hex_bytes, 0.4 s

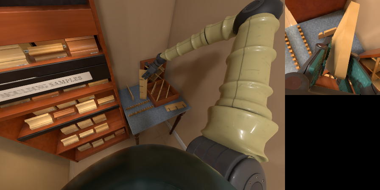R 23 536 758, -55 82 15, 25 0 97, 16. Base. Head -25 46. Camera 1688, 0 72 69, 100 0 0

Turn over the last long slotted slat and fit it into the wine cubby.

62C8029BE80FAF2801DBA800800800800800
